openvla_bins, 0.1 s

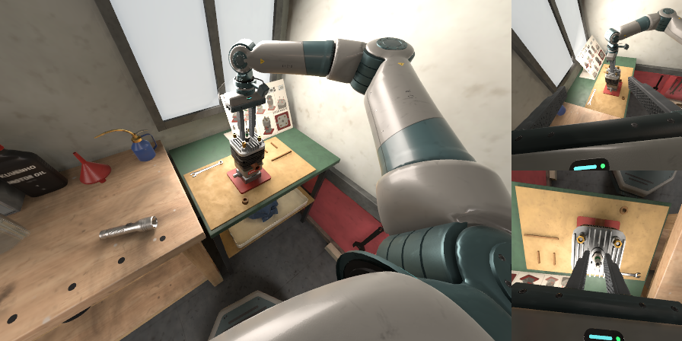R -33 -138 659, 0 68 73, -85 39 -36, 29. L -363 -173 151, 45 -17 88, 85 40 -36, 128. Base. Head -24 47. Camera 644, 0 -68 -73

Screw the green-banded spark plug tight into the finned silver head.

128 128 128 128 128 128 59 128 128 128 128 128 128 255 128 128 128 128 128
